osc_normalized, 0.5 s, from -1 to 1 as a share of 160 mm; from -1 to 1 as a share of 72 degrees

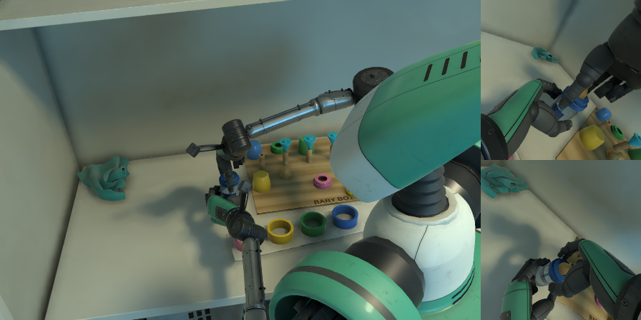R 591 -162 119, 0 -1 -100, 81 -59 1, 60, tips 15 9 124, 23 84 126, 6 84 126, -10 40 61, -22 40 55. L 588 -163 71, 40 -86 -33, -91 -42 0, 46, tips 16 -16 124, 24 -76 125, 7 -77 125, -10 -43 56, -22 -42 51. Base. Camera -126 545 883, 56 -60 -57, -76 -65 -6

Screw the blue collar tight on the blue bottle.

[-0.023, 0.014, 0.000, -0.003, 0.007, 0.754, -0.23, 0.000, 0.000, 0.000, 0.000, 0.000, 0.000, 0.000, -0.008, 0.000, 0.000, 0.000, 0.022, -0.002, -0.006, 0.019, 0.000, 0.000, 0.000, 0.000, 0.000, 0.000, 0.36, 0.000, 0.000, 0.000, 0.000, 0.000, 0.000, 0.000, 0.000, 0.000, 0.000, 0.000, 0.000, 0.000, 0.000, 0.000, 0.000, 0.000, 0.000]
